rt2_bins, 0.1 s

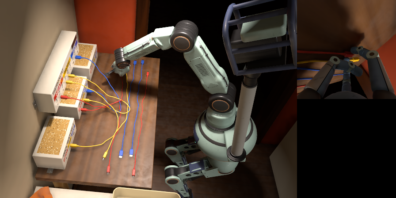R 480 -251 10, 8 -50 -86, 14 -85 50, 31, tips 0 28 102, 18 10 147, -18 11 147. Base. Camera 345 938 1129, -2 -67 -74, -100 -5 7

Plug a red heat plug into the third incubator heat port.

0 128 129 128 128 128 128 200 128 128 129 128 128 128 128 128 128 128 128 128
